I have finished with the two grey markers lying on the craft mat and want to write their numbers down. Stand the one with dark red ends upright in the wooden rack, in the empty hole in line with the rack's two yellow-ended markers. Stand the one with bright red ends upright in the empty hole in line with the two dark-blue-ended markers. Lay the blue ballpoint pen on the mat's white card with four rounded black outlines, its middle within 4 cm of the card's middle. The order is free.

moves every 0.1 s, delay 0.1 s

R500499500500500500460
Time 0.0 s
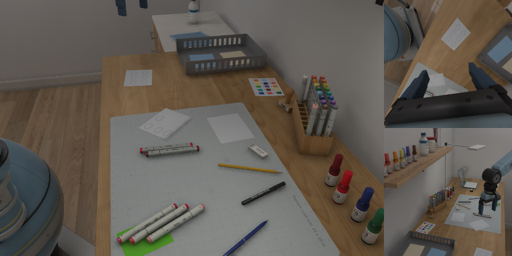C535 R451575522500600500555500584094e396470437

R502501494500499500460
R506504485500497500460
R512507474500495500460
R517510465500492500460
R519512458500491500460
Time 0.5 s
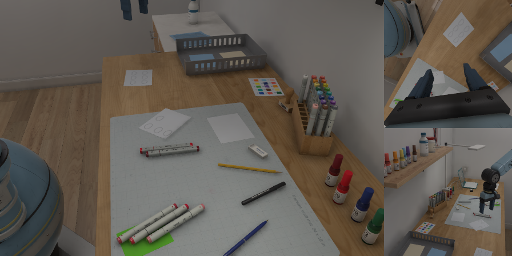C535 R455577514500600500550500587067e397469434

R521514454500491500465
R522515452500490500500
R522515451500490500500
R521514452499490500500
R521514452499490500500
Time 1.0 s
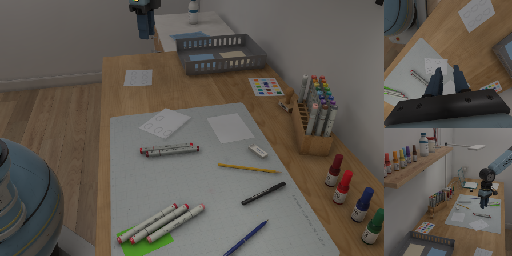C535 R467586487500600500531500595028e400467423

R521514452500490500500
R522515452500490500500
R522515453500490499500
R522514452500490499500
R522514452500490500500
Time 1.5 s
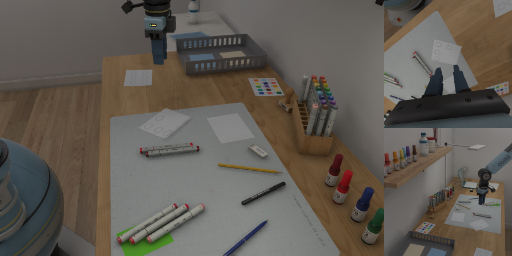C535 R478594463500600501515499599028e404466417

R522515452499490500500
R522514452499490500500
R521514452500490500500
R521515452500491500500
R521514453499491500500e518506489
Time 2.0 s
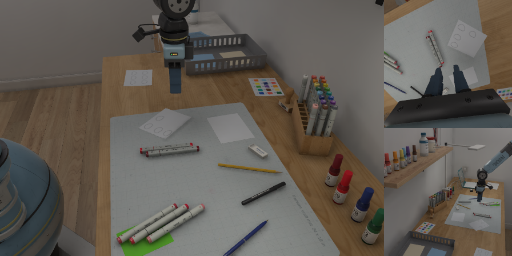C535 R490603437500600501496499600028e412468409

R522514453499490499500e520508489
R522514452500490499500e521508485
R522515452500490500500
R522514453500490500500
R522514452500490500500
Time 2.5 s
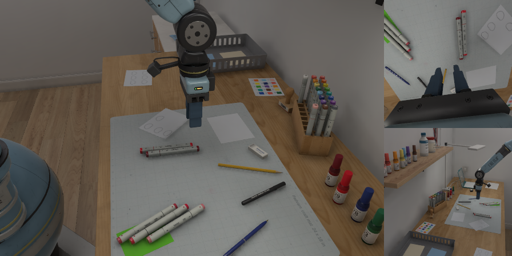C535 R502611411500600500478500597028e423472401

R521514452500490500500
R522515452499490499500
R521515452499490499500
R522514453500490500500
R522514452500491500500
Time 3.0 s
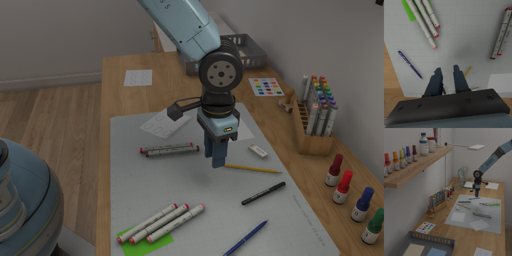C535 R514620383500600500458500591028e438481385

R521514452500491499500
R521514453500490499500
R520519456500489500500
R517525461499489500500
R512525472499490500500
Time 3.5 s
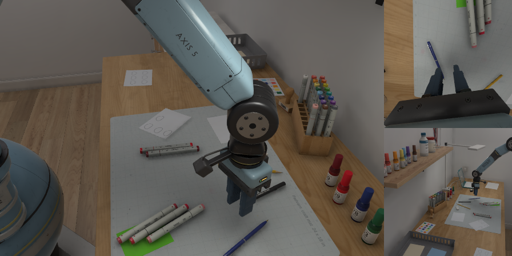C535 R525631358499600500441500581028e449493369

R507521485500492499500
R503513494500495499500
R500505498
R500499500
hold
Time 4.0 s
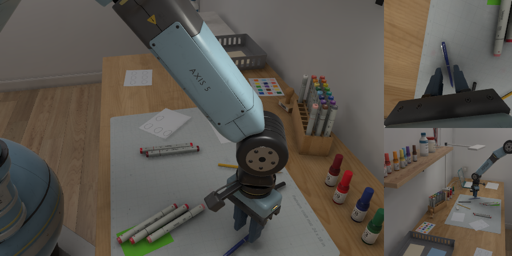C535 R527638354500600500435500576028e452498365

hold
hold
R499498501
R499497501
hold
